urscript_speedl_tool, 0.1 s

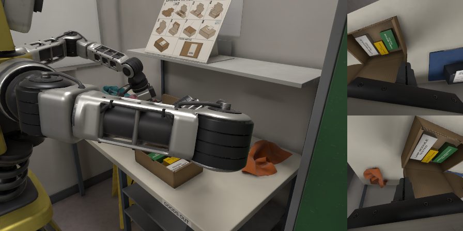R 78 397 719, 23 78 58, -95 4 32, 2. L -87 380 910, 30 95 12, -24 -4 97, 2. Base. Camera 550, 0 39 92, 100 0 0

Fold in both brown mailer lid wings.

speedl(in_tool([0.003, 0.051, 0.002, 0.49, -0.09, 0.79]), a=5) # right
rq_move(255) # right
speedl(in_tool([0.003, -0.034, 0.004, -0.21, -0.12, -0.88]), a=5) # left
rq_move(255) # left
set_base([0.000, 0.000, 0.00])
